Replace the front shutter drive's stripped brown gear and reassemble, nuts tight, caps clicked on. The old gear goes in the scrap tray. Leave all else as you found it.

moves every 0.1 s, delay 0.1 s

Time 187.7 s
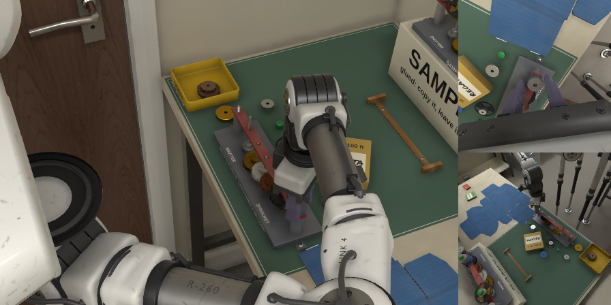C548 R530710411500600500459500409034e530643321

R500500500499445501500
R500500500499445501500e503513500
R500500500500444500500
R500500500500444500500e502512501
R500500500499445501500
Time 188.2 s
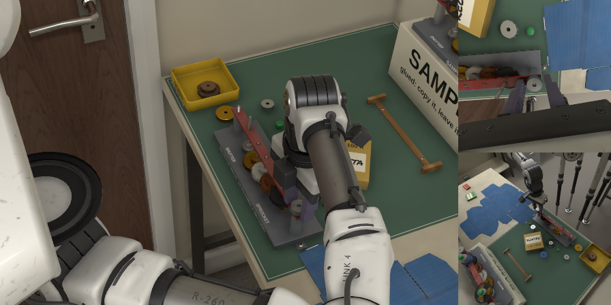C548 R530710411500600500550500413034e531651320

R500500501499445501500e502508501
R500500501500444500500
R500500500500444500500
R500500500499444500500e502509501
R500500500499444500500
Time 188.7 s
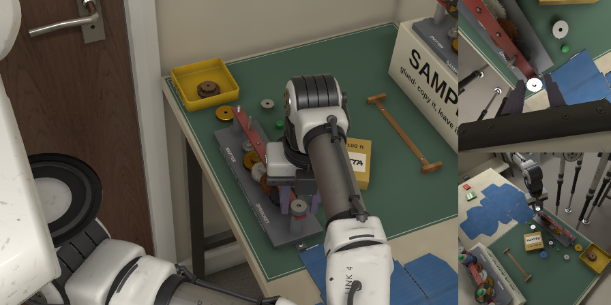C548 R530710411500600500599500510034e532657321

R500500500499445500500e501506500
R500501500500445501500
R500500500499444501500e501507500
R500500500499444500500
R500500500500445500500
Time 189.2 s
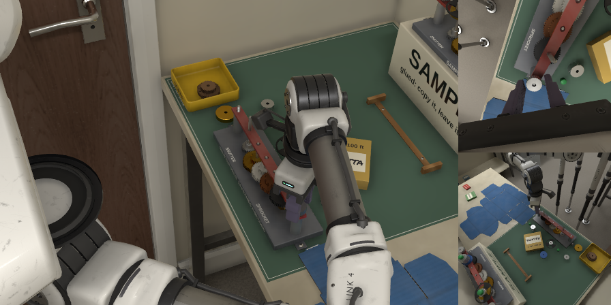C548 R530710411500600500541500591034e533661321

R500500500500445501500e501507500
R500500500500444500500
R500500500500444500500
R500501500499445500500e499492500
R500500500499445500500e499484498
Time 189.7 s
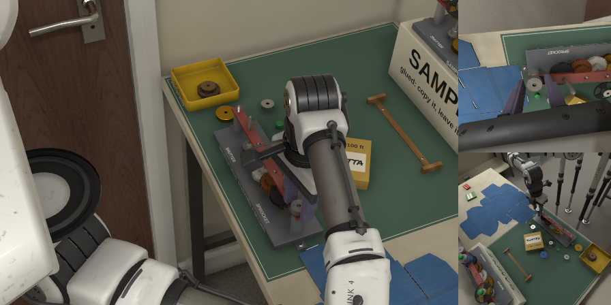C548 R530710411500600500442500581034e533666322

R500499499499444500500
R500499500500448501500e500503499
R500501500500468501500
R501500500500489500500
R500500500500498500500
